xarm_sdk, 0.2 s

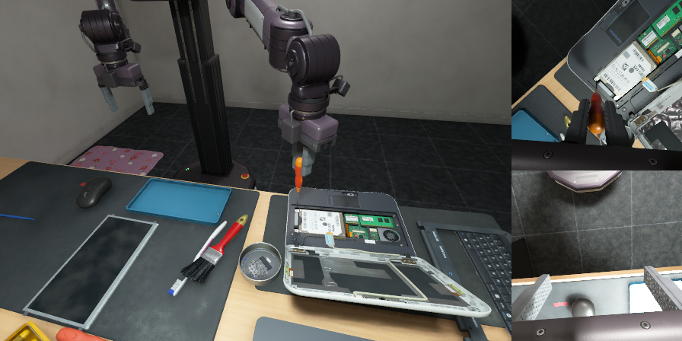R 443 33 925, 0 0 -100, 0 100 0, 110. L 602 536 904, 0 0 -100, 70 71 0, 17. Camera 1023 550 1227, -75 -20 -63, -23 97 -4
right.set_servo_cartesian([442.6, 32.7, 925.1, -179.9, -0.1, 180.0])
right.set_gripper_position(850)
left.set_servo_cartesian([601.7, 535.8, 904.3, -179.8, 0.2, 135.2])
left.set_gripper_position(133)

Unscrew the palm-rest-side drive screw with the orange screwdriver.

right.set_servo_cartesian([442.6, 32.6, 925.1, -179.9, -0.1, 180.0])
left.set_servo_cartesian([601.5, 536.1, 899.0, -179.8, 0.1, 135.2])
left.set_gripper_position(2)
